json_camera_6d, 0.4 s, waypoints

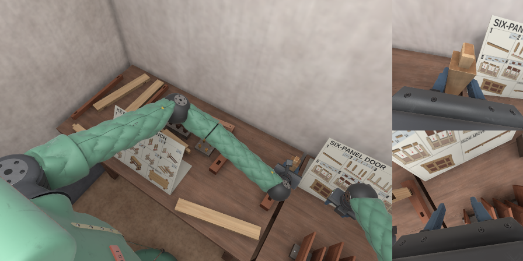R 555 310 979, 10 46 88, 71 59 -39, 60. L 428 160 1103, 54 -31 78, 79 51 -34, 40. Base. Camera 1193, -1 -55 -83
{"right": {"position": [0.555, 0.310, 0.979], "rotation": [0.700, -0.664, 0.264, 0.707, 0.590, -0.390], "gripper": 0.060}, "left": {"position": [0.428, 0.160, 1.103], "rotation": [0.292, -0.801, -0.523, 0.790, 0.510, -0.340], "gripper": 0.040}, "base": [0.000, 0.000, 0.000]}

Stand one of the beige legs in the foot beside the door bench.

{"right": {"position": [0.556, 0.310, 0.980], "rotation": [0.700, -0.663, 0.265, 0.707, 0.590, -0.390], "gripper": 0.060}, "left": {"position": [0.428, 0.171, 1.124], "rotation": [0.300, -0.808, -0.507, 0.788, 0.510, -0.345], "gripper": 0.000}, "base": [0.000, 0.000, 0.000]}
